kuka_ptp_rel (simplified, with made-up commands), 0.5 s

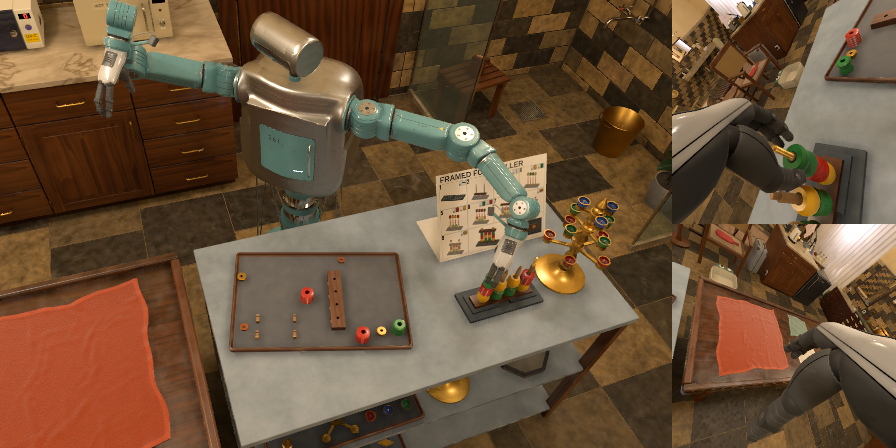R joints 122 58 -54 93 84 -115 31, 445 -363 1315, 0 0 -100, 100 0 0, 96, tips 15 -12 123, 21 106 124, 4 106 125. L joints 85 98 -90 51 132 -60 -61, 325 750 962, 1 0 -100, -100 3 -1, 41, tips 15 -19 124, 25 -74 126, 6 -74 126. Torso joints 291. Base. Camera 1449 569 2281, -64 -18 -75, -35 94 7

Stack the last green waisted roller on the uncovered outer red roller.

R: PTP_REL {A1 0.00, A2 -0.10, A3 -0.04, A4 -0.06, A5 -0.05, A6 0.01, A7 0.01}
L: PTP_REL {A1 -3.89, A2 -3.97, A3 13.01, A4 8.17, A5 -21.01, A6 -10.54, A7 30.40}
L: GRIP(56.2)
L: SET_thumb({thumb_x -0.1, thumb_y 1.5, thumb_z 0.0})
L: SET_index({index_x -1.0, index_y -1.9, index_z 0.0})
L: SET_middle({middle_x 0.0, middle_y -2.9, middle_z 0.0})
